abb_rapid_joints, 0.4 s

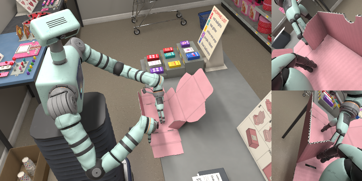R joints 16 32 -15 114 83 -94 -1, 409 -168 834, 0 0 -100, 47 88 0, 81, tips 13 -11 103, 17 88 105, 3 90 105. L joints 48 18 -42 77 89 -79 -22, 473 -26 813, 1 -2 -100, -3 100 -2, 81, tips 13 10 103, 18 -89 104, 4 -90 105. Torso joints 263. Base. Camera 349 -1020 1832, 1 78 -63, 99 -11 -12
T_ROB_R: MoveAbsJ [16.2,32.1,-14.9,113.8,82.9,-94.2,-0.6], vmax, fine, tool0;
T_ROB_R: g_MoveTo 80.6;
T_ROB_R: Set_thumb [12.7,-10.7,103.2];
T_ROB_R: Set_index [17.4,87.8,104.7];
T_ROB_R: Set_middle [3.4,89.9,105.0];
T_ROB_L: MoveAbsJ [48.1,17.5,-42.3,77.3,88.5,-79.0,-21.5], vmax, fine, tool0;
T_ROB_L: g_MoveTo 80.6;
T_ROB_L: Set_thumb [12.5,9.7,103.0];
T_ROB_L: Set_index [18.1,-88.9,104.0];
T_ROB_L: Set_middle [3.5,-89.6,104.9];
Set_torso [263.2];
Set_base [0.0,0.0,0.0];

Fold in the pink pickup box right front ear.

T_ROB_R: MoveAbsJ [14.9,29.2,-18.1,117.7,78.4,-94.9,3.5], vmax, fine, tool0;
T_ROB_R: Set_thumb [12.6,-10.3,103.3];
T_ROB_R: Set_index [18.1,90.8,104.0];
T_ROB_R: Set_middle [3.0,90.3,105.2];
T_ROB_L: MoveAbsJ [48.8,16.9,-43.2,75.7,88.1,-79.8,-21.1], vmax, fine, tool0;
T_ROB_L: Set_thumb [13.5,7.4,104.0];
T_ROB_L: Set_index [18.2,-88.9,103.9];
T_ROB_L: Set_middle [4.5,-90.6,106.9];
Set_torso [262.1];
Set_base [-0.1,0.0,0.0];
